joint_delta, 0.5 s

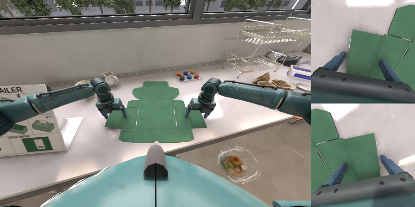R joints 78 48 -95 95 82 -75 48, 477 -234 846, 1 5 -100, 0 -100 -5, 100. L joints 71 48 -85 96 78 -80 48, 473 229 847, 0 -5 -100, 1 -100 5, 100. Torso joints 395. Base. Head 0 46. Camera 111 0 1324, 70 0 -72, 0 -100 0

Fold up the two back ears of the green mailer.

R489479499487492507509500 L488472496485487507514500 B500500500
